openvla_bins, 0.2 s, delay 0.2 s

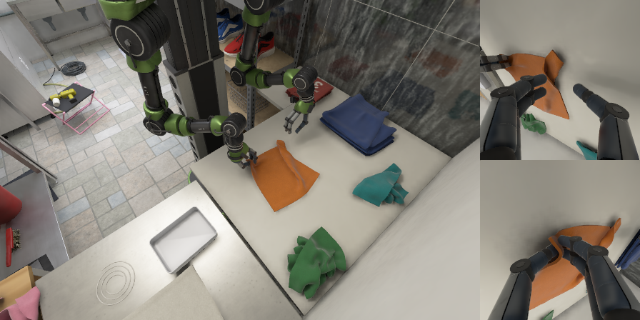R 50 5 988, 49 31 81, 55 -84 -1, 0, tips 0 -7 146, 12 5 146, -12 5 148. L 243 -138 1022, -31 82 48, 82 -3 57, 40, tips 0 29 145, 12 -28 146, -12 -28 147. Base. Camera 1710, -2 -57 -82

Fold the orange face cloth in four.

128 128 128 128 128 128 0 128 126 129 128 129 129 128 130 129 129 128 128 128 129 128 81 128 128 128 128 128 128 128 128 128 128 128 128
